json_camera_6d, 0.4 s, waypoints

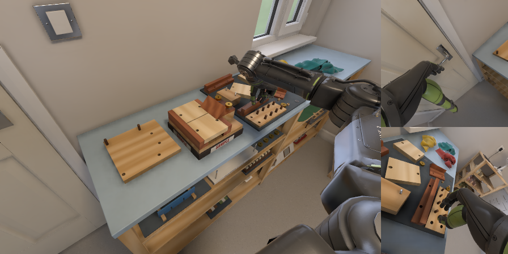R 280 -110 725, 5 70 71, 85 -40 34, 19, tips 15 30 125, 24 64 125, 6 64 125, -10 40 66, -22 39 60. L -498 19 264, 0 73 69, 45 61 -65, 96, tips 15 12 123, 21 -106 124, 4 -106 125, -13 -107 122, -28 -104 102. Base. Camera 513, 0 -73 -69
{"right": {"position": [0.280, -0.110, 0.725], "rotation": [-0.520, -0.586, 0.621, 0.852, -0.400, 0.337], "gripper": 0.019, "thumb": [0.015, 0.030, 0.125], "index": [0.024, 0.064, 0.125], "middle": [0.006, 0.064, 0.125], "ring": [-0.010, 0.040, 0.066], "little": [-0.022, 0.039, 0.060]}, "left": {"position": [-0.498, 0.019, 0.264], "rotation": [0.893, -0.308, 0.329, 0.450, 0.613, -0.649], "gripper": 0.096, "thumb": [0.015, 0.012, 0.123], "index": [0.021, -0.106, 0.124], "middle": [0.004, -0.106, 0.125], "ring": [-0.013, -0.107, 0.122], "little": [-0.028, -0.104, 0.102]}, "base": [0.000, 0.000, 0.000]}

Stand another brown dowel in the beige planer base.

{"right": {"position": [0.301, -0.092, 0.751], "rotation": [-0.453, -0.613, 0.647, 0.890, -0.357, 0.284], "gripper": 0.019, "thumb": [0.015, 0.030, 0.125], "index": [0.024, 0.064, 0.125], "middle": [0.006, 0.064, 0.125], "ring": [-0.010, 0.040, 0.065], "little": [-0.021, 0.039, 0.060]}, "left": {"position": [-0.498, 0.019, 0.264], "rotation": [0.893, -0.308, 0.328, 0.450, 0.613, -0.649], "gripper": 0.096, "thumb": [0.015, 0.012, 0.123], "index": [0.021, -0.106, 0.124], "middle": [0.004, -0.106, 0.125], "ring": [-0.013, -0.107, 0.122], "little": [-0.028, -0.104, 0.102]}, "base": [0.000, 0.000, 0.000]}
